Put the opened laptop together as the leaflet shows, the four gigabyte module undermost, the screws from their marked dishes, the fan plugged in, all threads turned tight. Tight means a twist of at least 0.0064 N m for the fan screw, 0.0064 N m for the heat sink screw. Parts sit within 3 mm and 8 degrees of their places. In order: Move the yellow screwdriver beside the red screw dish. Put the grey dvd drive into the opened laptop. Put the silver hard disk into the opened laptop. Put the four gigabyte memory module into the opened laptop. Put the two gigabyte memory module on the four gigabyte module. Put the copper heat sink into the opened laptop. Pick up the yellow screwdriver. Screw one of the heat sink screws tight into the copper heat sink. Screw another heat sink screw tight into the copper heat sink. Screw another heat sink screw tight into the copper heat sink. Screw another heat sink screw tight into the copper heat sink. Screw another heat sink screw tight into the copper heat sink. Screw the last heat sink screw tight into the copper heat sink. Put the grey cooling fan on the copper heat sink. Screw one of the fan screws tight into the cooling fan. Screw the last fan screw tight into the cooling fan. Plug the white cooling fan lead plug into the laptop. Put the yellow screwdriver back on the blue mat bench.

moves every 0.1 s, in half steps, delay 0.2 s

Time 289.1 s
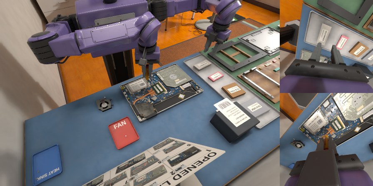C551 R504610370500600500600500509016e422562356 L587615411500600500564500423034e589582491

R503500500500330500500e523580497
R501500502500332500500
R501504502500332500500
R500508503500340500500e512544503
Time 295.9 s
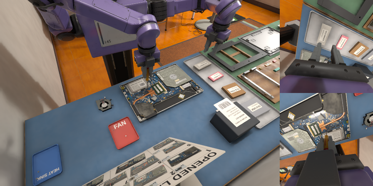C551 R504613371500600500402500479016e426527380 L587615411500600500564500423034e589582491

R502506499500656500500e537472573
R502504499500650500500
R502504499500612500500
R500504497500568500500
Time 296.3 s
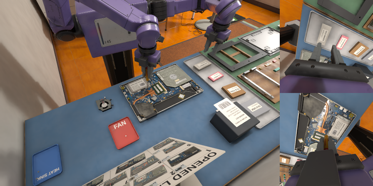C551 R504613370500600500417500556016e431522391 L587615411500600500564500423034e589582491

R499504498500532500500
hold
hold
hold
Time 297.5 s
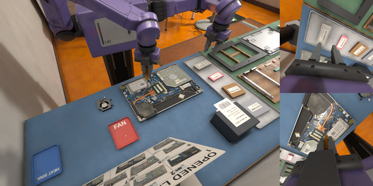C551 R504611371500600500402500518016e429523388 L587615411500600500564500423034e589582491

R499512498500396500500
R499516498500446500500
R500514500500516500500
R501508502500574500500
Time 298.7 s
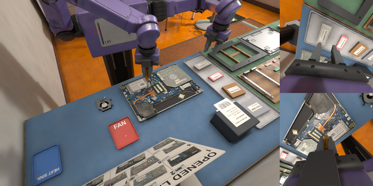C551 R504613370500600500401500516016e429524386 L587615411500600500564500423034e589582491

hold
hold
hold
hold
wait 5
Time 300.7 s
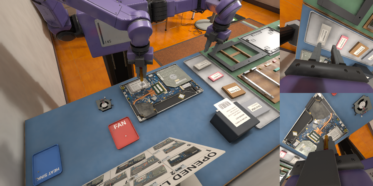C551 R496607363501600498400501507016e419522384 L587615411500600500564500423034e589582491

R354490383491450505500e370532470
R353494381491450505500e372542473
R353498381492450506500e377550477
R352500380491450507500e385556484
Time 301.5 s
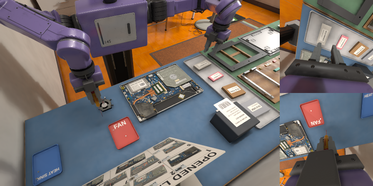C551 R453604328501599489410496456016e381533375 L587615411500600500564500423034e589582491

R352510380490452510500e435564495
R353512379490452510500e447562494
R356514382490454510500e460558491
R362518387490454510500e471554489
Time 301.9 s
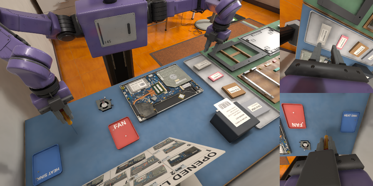C551 R430604310501599485425491435016e368543374 L587615411500600500564500423034e589582491

R380522399492460509500
R400524416492468509500
R431528438494478505500
R459528458495486504500
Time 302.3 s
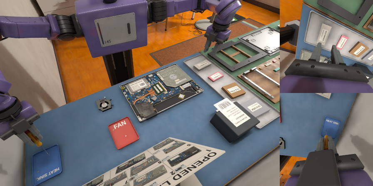C551 R409607293501598481443485419016e362551373 L587615411500600500564500423034e589582491

R480522478
hold
hold
hold
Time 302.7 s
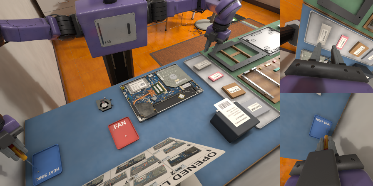C551 R401611285500598479452482414016e362555371 L587615411500600500564500423034e589582491

hold
R500508500
R499516498
R500520497
R500520497
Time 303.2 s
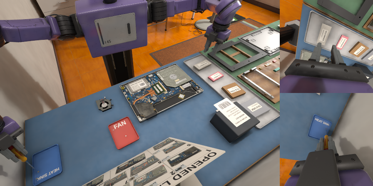C551 R400612284500598478452481414016e362555371 L587615411500600500564500423034e589582491

hold
R502504499
R507484505500494500500
R516464513501482504500
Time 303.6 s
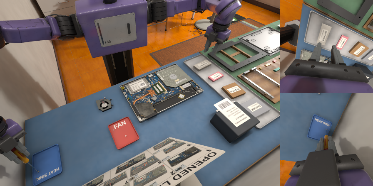C551 R400615284500598478452481414016e363556371 L587615411500600500564500423034e589582491

R540454532502456509500
R567454549505426516500e502490503
R596460570505394522500
R616468582508370527500
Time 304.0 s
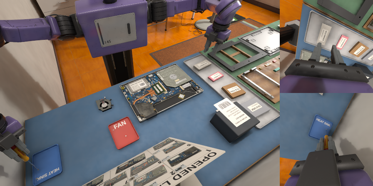C551 R402612285500598479460481411016e363555371 L587615411500600500564500423034e589582491

R627474591508356527500
R634478593508348527500
R635482594509346524500e540490479
R637486596509344524500e546494474
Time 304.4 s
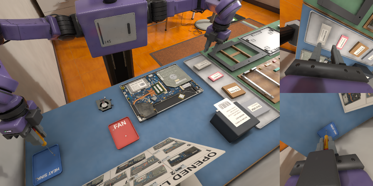C551 R418606296500598482521482404016e364553371 L587615411500600500564500423034e589582491

R637490596509344521500e555496469
R637492596509344521500e562498466
R637494596509346518500e570500466
R638496598508344517500e578504464
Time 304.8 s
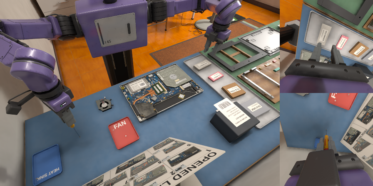C551 R439603311500599486586493450016e371551367 L587615411500600500564500423034e589582491

R638498598508344514500e587508465
R639500599509344511500e597514464
R636502599509344511500e601522466
R636504599509344508500e609528470
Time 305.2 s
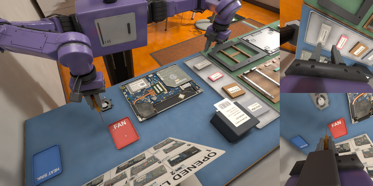C551 R460603325499600491595503530016e383551362 L587615411500600500564500423034e589582491

R636508599509344508500e617536474
R632510597509348505500e619542480
R623516592508358504500e614546486
R607520581507374502500e602548494
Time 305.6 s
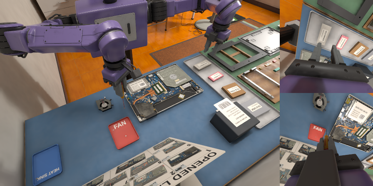C551 R481603340499600495542505591016e399554357 L587615411500600500564500423034e589582491

R585526563506402501500
R562530546504428499500
R537532527503456498500
R518530514
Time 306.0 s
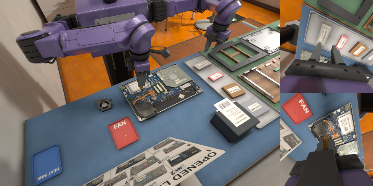C551 R499606353499600499473501596016e416561355 L587615411500600500564500423034e589582491

R507522505
hold
hold
hold
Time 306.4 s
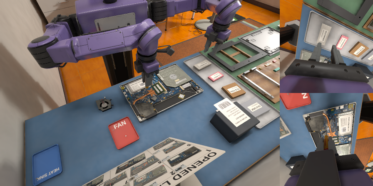C551 R504610357500600500456500590016e420566355 L587615411500600500564500423034e589582491

hold
R497502500
R497506500
hold
R500508500
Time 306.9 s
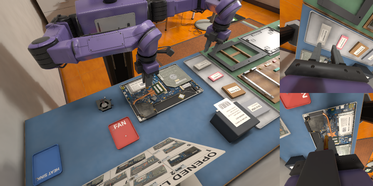C551 R504611357500600500455500590016e420566355 L587615411500600500564500423034e589582491

R500506500
hold
hold
hold
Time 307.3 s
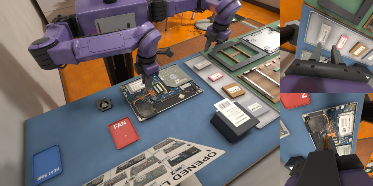C551 R504612357500600500455500590016e420567355 L587615411500600500564500423034e589582491

R500502500
R500504500500508500500
R500504500500548500500e500486503
R500504497500596500500
R500504497500636500500e497448512
R500504497500656500500
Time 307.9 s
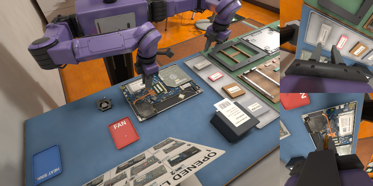C551 R504612357500600500460500592016e420566355 L587615411500600500564500423034e589582491

R499504498500662500500e500438520
R499504498500664500500
R499504498500666500500e504440525
R499504498500666500500
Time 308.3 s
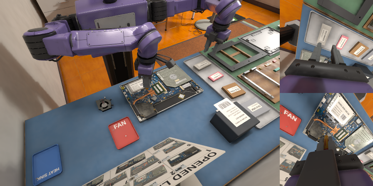C551 R504612357500600500533500595016e420558357 L587615411500600500564500423034e589582491

R497504500501666502500
R497504500501666502500e510438535
R497504500500666500500
R498504501500666500500
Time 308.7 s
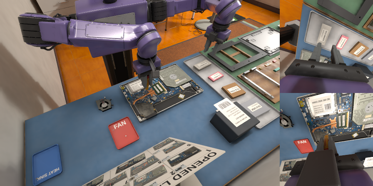C551 R503612356500600500593500536016e420548361 L587615411500600500564500423034e589582491

R498504501500666500500e520442548
R498504501501668502500
R498504501501668502500
R500504503501666502500e529448559
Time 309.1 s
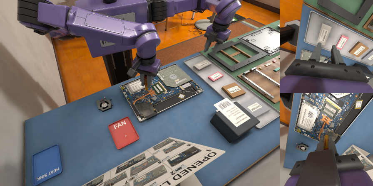C551 R503612356501600500587500452016e422538368 L587615411500600500564500423034e589582491

R500504503500666500500
R500504503500666500500
R500504503500666500500
R500504503500666500500e540468567
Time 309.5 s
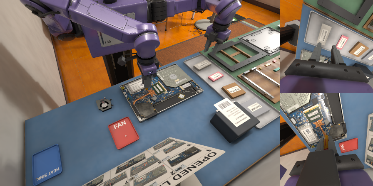C551 R503612357500600500519500402016e426530377 L587615411500600500564500423034e589582491

R501504502500666500500
R501504502500666500500e535482554
R501504502500666500500e527490537
R503504500500666500500e518496519
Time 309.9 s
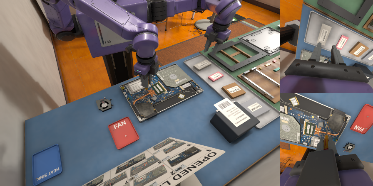C551 R503613357501600500436500423016e432524387 L587615411500600500564500423034e589582491

R503504500500666500500e508500507
R503504500500666500500e507502502
R502504499500666500500e504502499
R502504499500666500500e505502503
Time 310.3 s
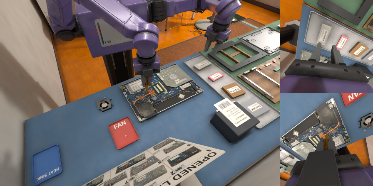C551 R503613357500600500400500499016e435523392 L587615411500600500564500423034e589582491

R502504499500666500500
R502504499500658500500e527496537
R500504500500618500500
R500504500498570501500
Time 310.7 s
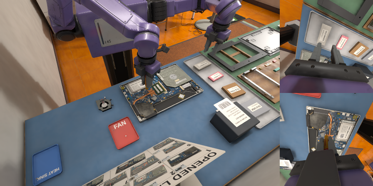C551 R504613357500600500436500577016e436523392 L587615411500600500564500423034e589582491

hold
hold
hold
hold
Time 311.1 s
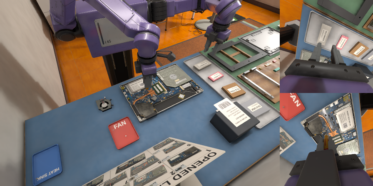C551 R504613357500600500481500598016e439523397 L587615411500600500564500423034e589582491

R498494501500450500500
R498486501500398500500
R498486501500356500500e457508442
R498488501501338502500e453516430
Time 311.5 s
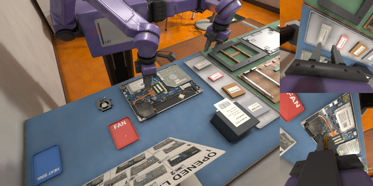C551 R504613357500600500480500598016e439523397 L587615411500600500564500423034e589582491

R498494501500334500500e453524425
R497498500500332500500
R497500500500332500500
R497500500500332500500e461540431
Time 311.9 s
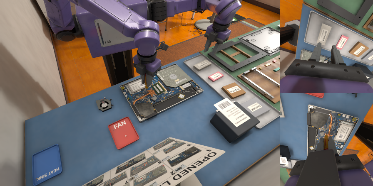C551 R503611357500600500416500554016e432524388 L587615411500600500564500423034e589582491

R499500498500332500500
R499500498500332500500e467554432
R498500497500332500500
R498500497500332500500
